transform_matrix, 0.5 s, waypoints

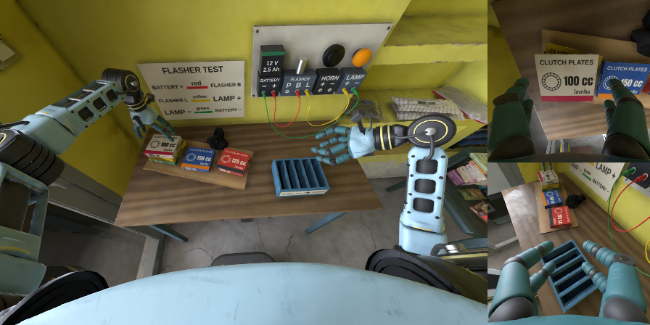R 425 -259 230, 38 66 -64, 87 -50 0, 41, tips 19 -29 131, 19 29 131, -19 29 131, -19 -29 131. L 602 316 136, 1 -1 -100, -17 -98 1, 112, tips 19 65 131, 19 -65 131, -19 -65 131, -19 65 131. Base. Head -4 56. Camera 124 -4 619, 55 -3 -83, -6 -100 0
right matrix: 0.320 0.868 0.381 0.425 0.559 -0.497 0.663 -0.259 0.765 0.001 -0.644 0.230; gripper: 0.041; thumb: 0.019 -0.029 0.131; index: 0.019 0.029 0.131; middle: -0.019 0.029 0.131; ring: -0.019 -0.029 0.131
left matrix: 0.985 -0.173 0.013 0.602 -0.172 -0.985 -0.013 0.316 0.015 0.011 -1.000 0.136; gripper: 0.112; thumb: 0.019 0.065 0.131; index: 0.019 -0.065 0.131; middle: -0.019 -0.065 0.131; ring: -0.019 0.065 0.131
base: 0.000 0.000 0.000
head: -0.062 0.982

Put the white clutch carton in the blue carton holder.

right matrix: 0.319 0.868 0.380 0.425 0.559 -0.497 0.664 -0.259 0.765 0.001 -0.644 0.230; thumb: 0.019 -0.029 0.132
left matrix: 0.986 -0.166 0.000 0.601 -0.166 -0.986 0.002 0.320 0.000 -0.002 -1.000 0.126; thumb: 0.019 0.071 0.129; index: 0.019 -0.072 0.129; middle: -0.019 -0.072 0.129; ring: -0.019 0.071 0.129
head: -0.061 0.980
